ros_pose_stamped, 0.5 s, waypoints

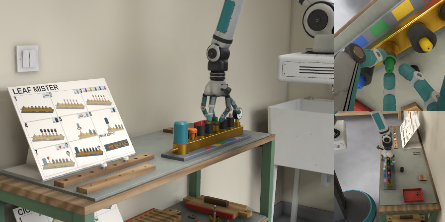R 466 -124 116, 0 0 -100, 98 -19 0, 27, tips 0 -20 147, 113 -36 129, 13 18 147, -12 18 147, -112 -37 129. Camera -163 1670 441, 42 -89 -16, -90 -43 1
pose: {position: {x: 0.4665, y: -0.1238, z: 0.1155}, orientation: {x: 0.771, y: 0.637, z: 0.000, w: 0.000}}
gripper: {position: 0.0267}
thumb: {thumb_x: 0.0000, thumb_y: -0.0204, thumb_z: 0.1469}
index: {index_x: 0.1125, index_y: -0.0364, index_z: 0.1293}
middle: {middle_x: 0.0130, middle_y: 0.0179, middle_z: 0.1467}
ring: {ring_x: -0.0125, ring_y: 0.0175, ring_z: 0.1469}
little: {little_x: -0.1124, little_y: -0.0365, little_z: 0.1292}

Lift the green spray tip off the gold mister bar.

pose: {position: {x: 0.4667, y: -0.1237, z: 0.1154}, orientation: {x: 0.771, y: 0.637, z: 0.000, w: 0.000}}
gripper: {position: 0.0000}
thumb: {thumb_x: 0.0000, thumb_y: -0.0104, thumb_z: 0.1470}
index: {index_x: 0.1118, index_y: -0.0360, index_z: 0.1298}
middle: {middle_x: 0.0076, middle_y: 0.0096, middle_z: 0.1469}
ring: {ring_x: -0.0060, ring_y: 0.0083, ring_z: 0.1471}
little: {little_x: -0.1125, little_y: -0.0366, little_z: 0.1292}
